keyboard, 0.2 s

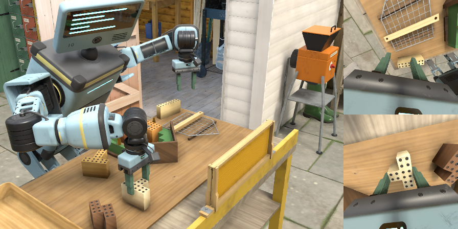R -108 679 955, 0 100 0, -59 0 -81, 58. L 55 593 1546, 0 100 0, -96 0 -29, 53. Base. Camera 754, 0 42 91, 100 1 0

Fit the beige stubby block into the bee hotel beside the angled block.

R> d2 r33 w15 x11
